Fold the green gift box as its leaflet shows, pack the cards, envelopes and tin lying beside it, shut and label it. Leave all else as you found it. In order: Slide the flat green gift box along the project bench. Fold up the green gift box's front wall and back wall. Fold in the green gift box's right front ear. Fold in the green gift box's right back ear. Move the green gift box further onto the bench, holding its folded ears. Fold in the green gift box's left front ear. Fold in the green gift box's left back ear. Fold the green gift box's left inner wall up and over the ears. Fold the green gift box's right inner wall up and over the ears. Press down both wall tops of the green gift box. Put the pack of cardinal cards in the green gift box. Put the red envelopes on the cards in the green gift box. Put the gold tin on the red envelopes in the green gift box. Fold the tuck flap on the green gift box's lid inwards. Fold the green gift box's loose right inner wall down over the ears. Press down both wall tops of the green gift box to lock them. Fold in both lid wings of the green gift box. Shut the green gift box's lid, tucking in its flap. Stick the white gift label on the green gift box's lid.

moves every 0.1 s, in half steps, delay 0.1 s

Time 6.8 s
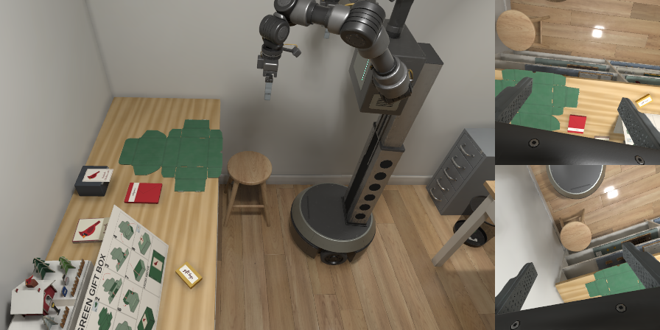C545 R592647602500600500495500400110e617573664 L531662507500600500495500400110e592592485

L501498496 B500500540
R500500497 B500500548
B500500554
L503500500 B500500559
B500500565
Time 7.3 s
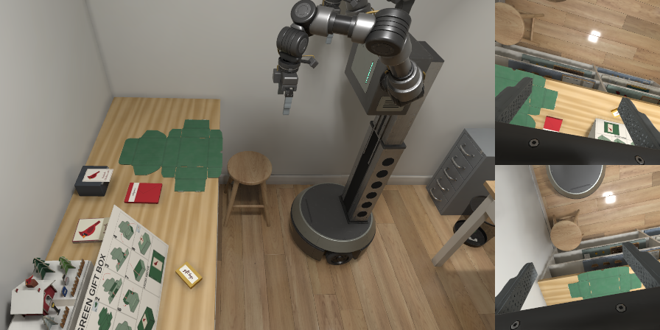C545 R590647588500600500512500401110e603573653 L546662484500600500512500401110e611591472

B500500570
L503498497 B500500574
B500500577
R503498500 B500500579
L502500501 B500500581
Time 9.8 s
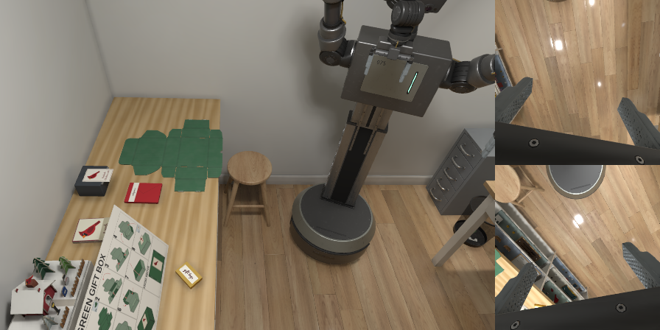C545 R630646514500600500594500466110e576573556 L703662428500600500594500467110e739592478

B530499477
L492504488 B540499469
B549498463
L492504493 B557498458
B562498454
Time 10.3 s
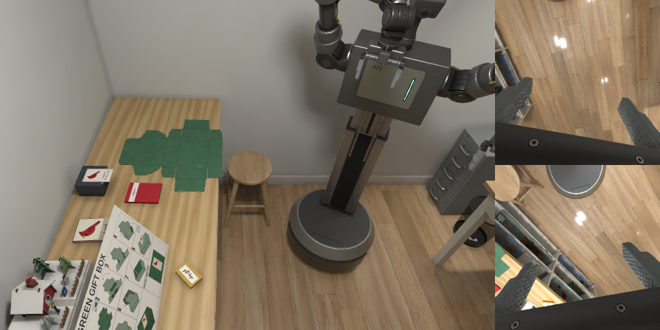C545 R615646500500600500590500456110e564573547 L678662406500600500590500456110e717592450

R496500502 B565497452
L497498500 B565497449
B564497452
B561497455
B557498458
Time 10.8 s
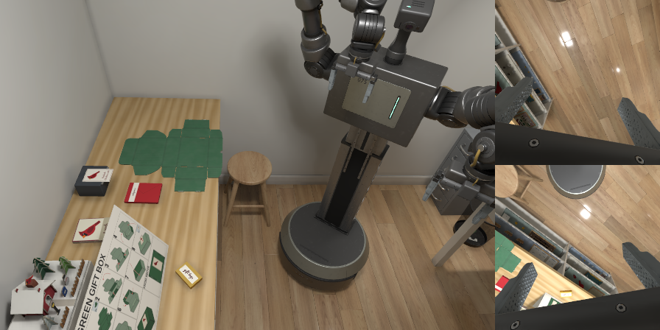C545 R588647481500600500581500442110e549573537 L635662378500600500582500442110e685592418

B550498463
B541498469
B531499477
B520499487
R510496506 L510496506 B509499494
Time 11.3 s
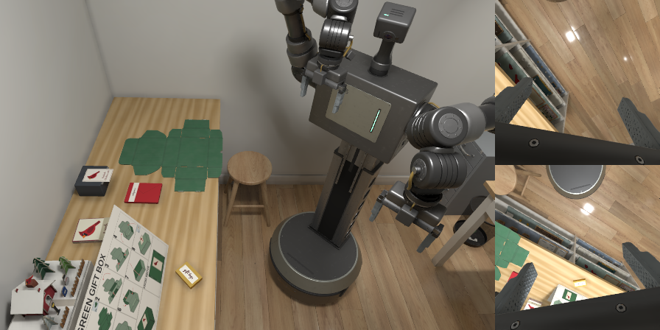C545 R564647469501600501573500431110e533573530 L596662360501600500573500432110e651592393

L512496505 B501500494
B499500487
B500500474
L493500502 B500500463
B500500455
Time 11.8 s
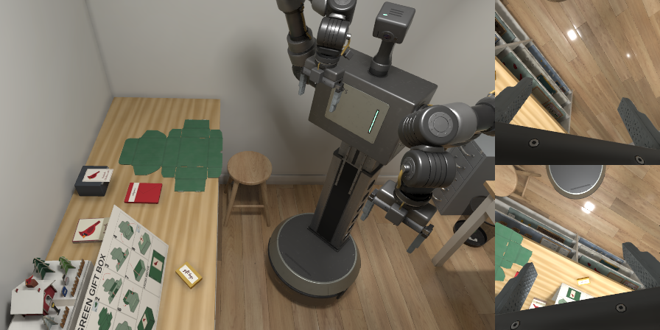C545 R563646472500600500569500428110e534573536 L589662362499600500569500428110e643592391

R490502502 L490502502 B500499447
B500500440
B500500433
L503496503 B500499428
B500499424
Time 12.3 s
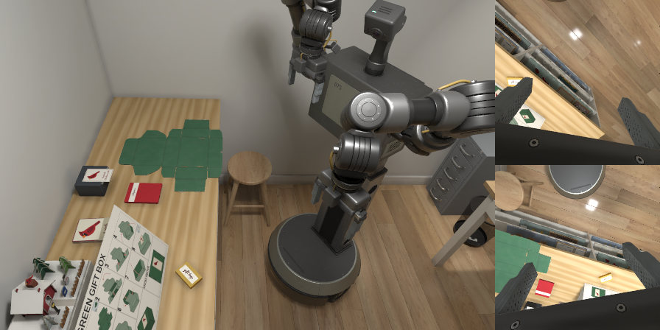C545 R554646488500600500551500414110e541573557 L555662375500600500551500414110e613592391

B500499421
B500499420
B500499421
B499499423
B499499426
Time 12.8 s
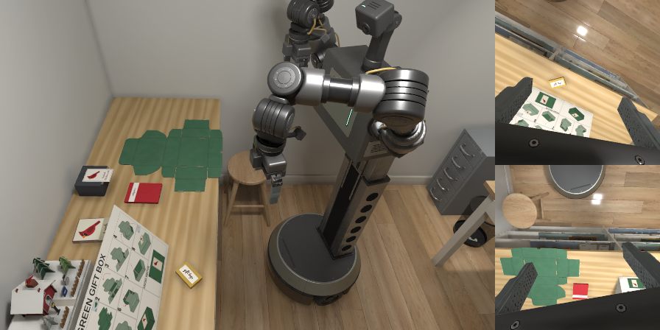C545 R548647509501600500526500404110e553573577 L519662399500600500527500404110e584592399

B499499429
B500499435
B500499442
B500499450
R501500498 L501500498 B499499460
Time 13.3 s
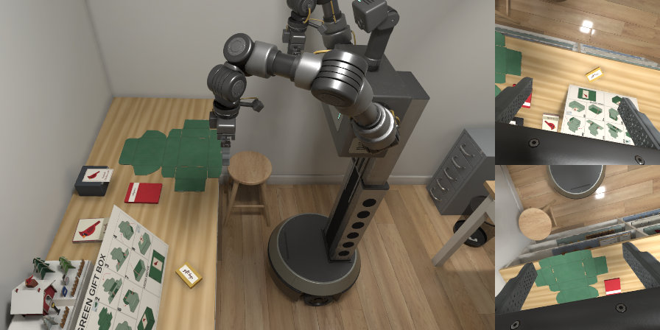C545 R550646531500600500499500400110e574573596 L492662434500600500499500400110e552592416

L504500495 B499499468
B500499478
B500499489
R497500497 L500500497
hold
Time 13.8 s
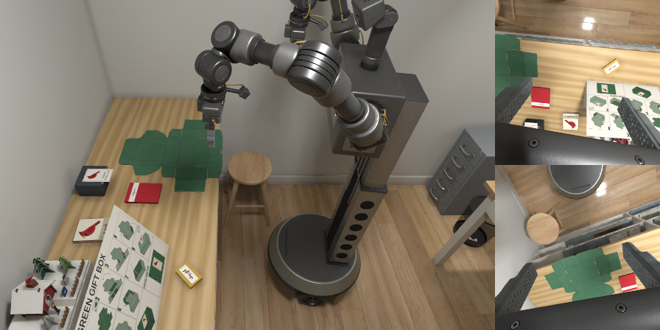C545 R552646537500600500490500400110e580573599 L486662446500600500491500400110e545592422

hold
R503500500
L502500501
hold
hold
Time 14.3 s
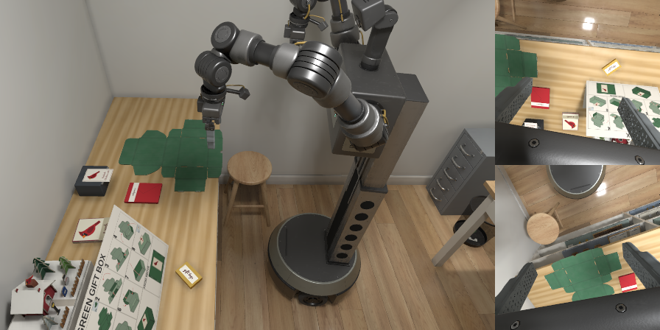C545 R552646537500600500490500400110e580573599 L486662445500600500491500400110e545592421

hold
hold
B500500500
L499502502500502500500
L493508505499508502500
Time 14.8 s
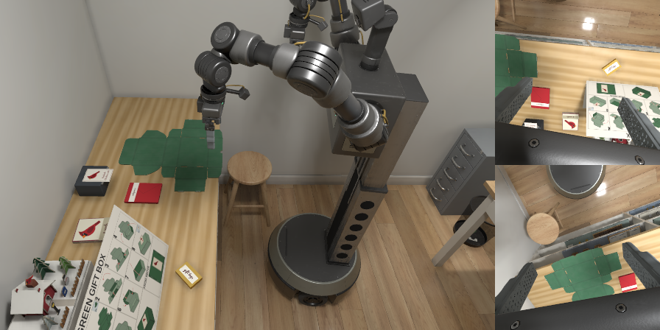C545 R552646537500600500490500400110e580573599 L486662445500600500491500400110e545592421

L481520510499516504500
L467536516498528506500
L458554524496542510500
L447568536497552513500
L439580551497560516500
